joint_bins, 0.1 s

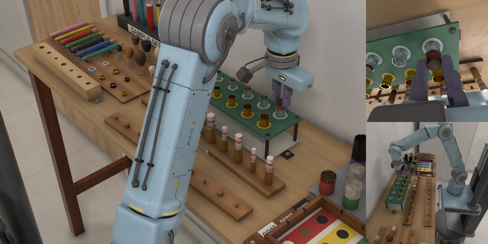R joints -18 23 -1 94 -20 74 -4, 541 146 118, 0 0 -100, -1 -100 0, 18. Torso joints 404. Base. Camera -193 -477 765, 48 64 -60, 78 -63 -5

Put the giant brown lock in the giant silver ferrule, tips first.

128 129 128 129 129 126 129 48 128 128 128 128
